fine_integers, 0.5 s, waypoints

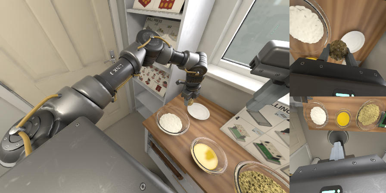R 377 -83 471, 0 0 -100, 0 -100 0, 0. L 629 42 159, 10 -16 -98, 92 -36 15, 44. Base. Head 34 46. Camera 117 46 642, 58 39 -72, 57 -82 0
37688,-8310,47068,-31401,55,33,0,62866,4230,15940,24438,16552,-58,4390,0,0,0,6006,7978

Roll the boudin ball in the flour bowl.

37675,-8311,47084,-31403,55,24,38,58256,6135,15255,27675,12184,1864,4356,-1,0,5,5992,7965
